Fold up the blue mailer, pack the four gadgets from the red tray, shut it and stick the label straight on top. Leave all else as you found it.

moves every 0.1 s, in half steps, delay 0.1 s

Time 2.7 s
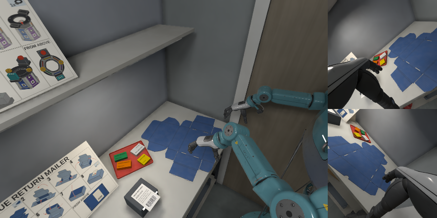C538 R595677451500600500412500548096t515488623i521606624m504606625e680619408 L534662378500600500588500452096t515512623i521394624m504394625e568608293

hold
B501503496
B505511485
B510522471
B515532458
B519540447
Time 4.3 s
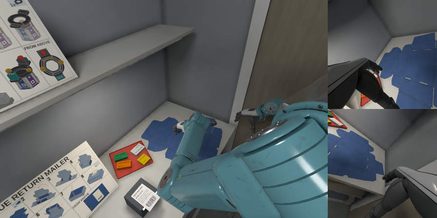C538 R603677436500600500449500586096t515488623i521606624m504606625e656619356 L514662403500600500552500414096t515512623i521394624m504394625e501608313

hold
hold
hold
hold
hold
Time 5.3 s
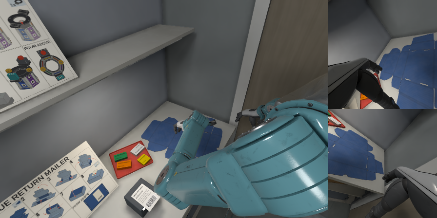C538 R604677436500600500449500586096t515488623i521606624m504606625e655619356 L514662404500600500551500414096t515512623i521394624m504395625e501608314

Li495500500m501553474
Li495500500m502553453
Lm502533456
Lm501511473
hold
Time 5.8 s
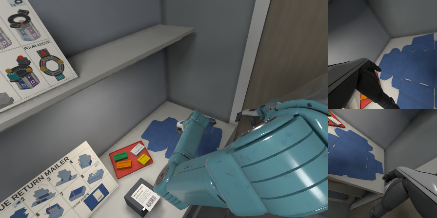C538 R604677436500600500449500586096t515488623i521606624m504606625e655619356 L514662404500600500551500414072t515512623i515395624m506456577e501608314

Lm500500497
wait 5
Ri499500500m500490500
Ri497500500m500466493
Ri495500500m501445471
Ri495500500m502449457
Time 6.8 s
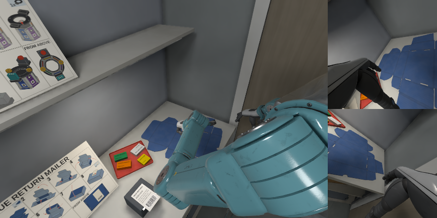C538 R604677436500600500449500586092t515488623i519606624m504585623e655619356 L514662404500600500551500414072t515512623i515395624m506456574e501608314

Rm502470460
hold
hold
Rm500500494
hold
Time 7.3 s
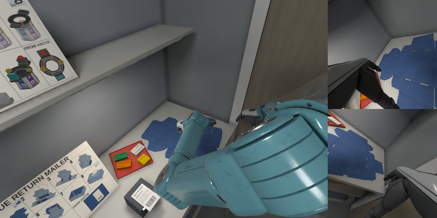C538 R604677436500600500449500586072t515488623i515605624m506543578e655619356 L514662404500600500551500414072t515512623i515395624m506456574e501608314

hold
hold
hold
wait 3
R492488513502496500500t500502501i500493502 L491486509500514500500t500498501i500508502
R482472528502492500500t500507502i500487502 L481470517500526500500t500493502i500513502
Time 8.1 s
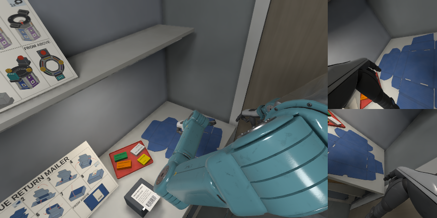C538 R603676437500600501448500586071t515488623i515604624m506544574e655619356 L514661404500600500548500412071t515512623i515396624m506456574e499608314

R469456546504486503500t500512501i500484498 L474462522500534498500t500488501i500516497
R461448557506484503500t500512501i500488495 L474462522500538498500t500488501i500512494
R458442562506484503500t500510500i500490488 L475462518502538498500t500490500i500511488
R454440562504486503500i500489484 L475462516502538498500i500511485
R454440564504486503500t500502497i501490487 L478464515502538498500t500498497i501509488
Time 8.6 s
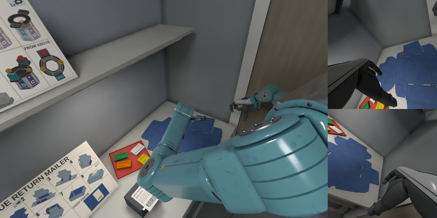C538 R593663451498600504438495578044t515503625i515581614m506544574e651616373 L508651409501600501516500401044t515497625i515419614m506456574e489600315

R454440566504488503500t500505493i500497493 L478466513502538498500t500495493i500503493
R456442566502488502500t500510486i500498498 L478470511502538498500t500490486i500501498
R454442566502490502500t501511484 L480470511502538498500t501488484
R457442566502490502500t500509490i500499500 L484472510502538498500t501491490i500501500
R457442566502490502500t500502503i501495499m500500499 L487472508504538499500t500498503i501505499m500500499
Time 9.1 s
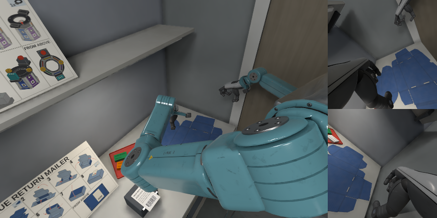C538 R581647469496600506430493571030t516515609i516576607m506544574e641607391 L502642413503600502481503402030t516484609i516424607m506456574e481591318

R461442569502490502500t499497502i500500501m500499500 L487474508504538499500t499504503i500501500m500501500
R463444567500488502500t499498500i500499500 L489476508504538499500t500499496
R471454554500490502500t500506495i500496499m500500498 L491476507504538499500t500498493
R480466539500494502500t500500496i500501500m500501500 L493478507504538499500
R489482521t501503496 L493480507506536501500t499501501i500501500
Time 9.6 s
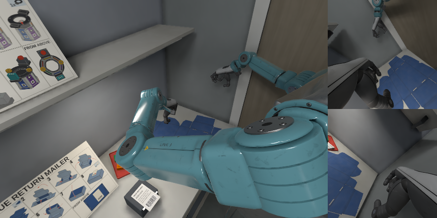C538 R573635484494600505424492565026t515517610i517573607m506543573e631595404 L500636415505600505452507413028t516483607i516425607m506457574e479586321

L495482505506534501500t500499499i500499500
R500502500502500500500m500500501 L499490504504522501500
Li500499500
L500500500
hold
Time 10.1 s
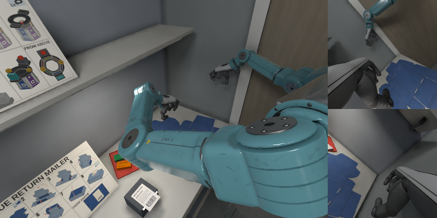C538 R572633485493600506424491564027t516518607i516576608m506544574e629592406 L499633416506600507436509424027t516482606i516424607m506457574e481584325

hold
R500504500 L500506500
R500512500e498512500 L500512500e502514500
R500522500e498524500 L500520500e504530501
R500530500e500534502 L500530500e504540501
R500536500e502538502 L500536500e504546501
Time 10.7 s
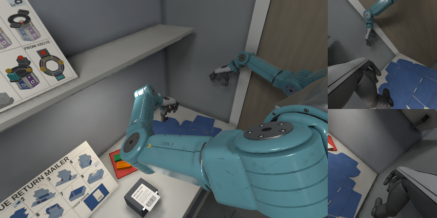C538 R572638485493600506424491564027t516518607i516576608m506544574e629596406 L499638416506600507436509424027t516482606i516424607m506457574e481589325

R500544500e502542502 L500544500e504550501
R500550500e500544500 L500552500e506552501
R500548500e498544500 L500550500e504550501
R500544500e500542502 L500542500e502546500
R500540500e502542502 L500538500e500544502
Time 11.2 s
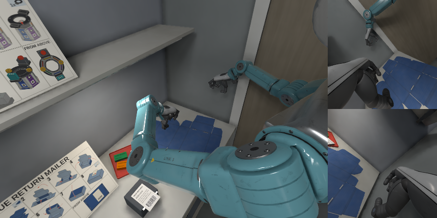C538 R572650485493600506424491564027t516518607i516576608m506544574e629608406 L499650416506600507436509424027t516482606i516424607m506457574e483602325

R500536500e502542502 L500538500e500544502
R500538500e502542502 L500540500e500544502
R500540500e502542502 L500538500e500544502
R500538500e502542502 L500538500498500500500e498544502
R500538500e501544504 L500538500e498544502
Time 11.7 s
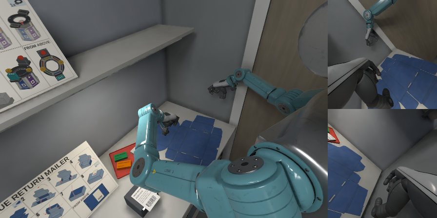C538 R572660485493600506424491564027t516518607i516576608m506544574e629617406 L499659416506600507436509424027t516482606i516424607m506457574e483612325

R500542500e501544504 L500540500e498546500
R500542500e502544502 L500542500e498546500
R500540500e501544504 L500540500e496546499
R500540500e501544504 L500540500e496546499
R500540500498500500500e501544504 L500540500e496546499
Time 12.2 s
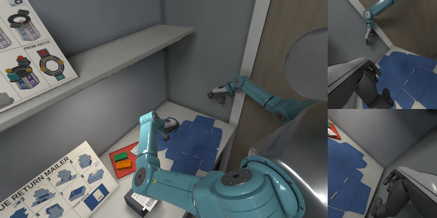C538 R572672485493600506424491564027t516518607i516576608m506544574e630631407 L499671416506600506436509424027t516482606i516424607m506457574e482626325

R502540500e501546504 L500540500e496546499
R500542500e502548502 L500542500e496548499
R500542500e504548503 L500542500e496548499
R500542500e504548503 L500544500e496550499
R500544500e504548503 L500544500e496550499
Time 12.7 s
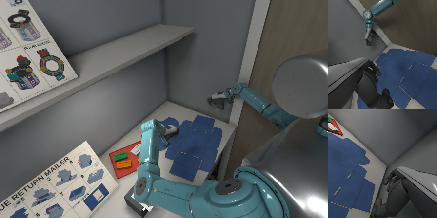C538 R572683485493600505424491564027t516518607i516576608m506544574e631644408 L499683416506600506436508424027t516482606i516424607m506457574e481639325

R500542500e504548503 L500540500e494548499
R500542500e504548503 L500542500e494548499
R500542500e504548503 L500542500e496548499
R500540500e503546505 L500540500e496548499
R500538500e505546505 L500538500e494546501
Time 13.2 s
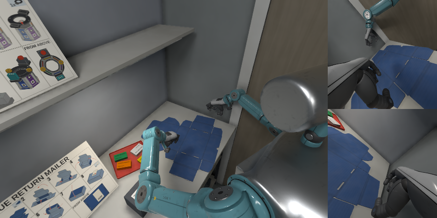C538 R572694485493600505424492564027t516518607i516576608m506544574e632656409 L499694416506600506436508424027t516482606i516424607m506457574e480652325

R500538500e505548505 L500538500e494548501
R500540500e505548505 L500540502e494550501
R500542500e505550505 L500542500e494550501
R500540500e505548505 L500540500e492550499
R500532500e507546507 L500532500e492548501
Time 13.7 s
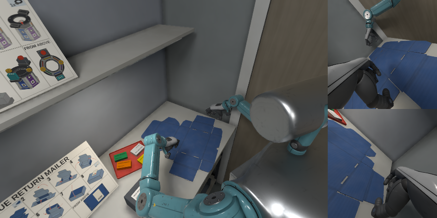C538 R572705485493600505424491564027t516518607i516576608m506544574e633670410 L499704416506600506436508424027t516482606i516424607m506457574e478665326

R500522500e507538507 L500522500e492538501
R500512500e505522505 L500512500e496524499
R500504500502500500500 L500504500502500500500
hold
hold
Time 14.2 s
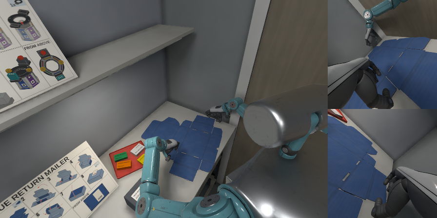C538 R572707485493600506424491564027t516518607i516576608m506544574e635675411 L499707416506600507436509424027t516482606i516424607m506457574e477671325

hold
hold
R500524500 L502524500
R500544500 L502546500498500500500
R498552498 L502552500
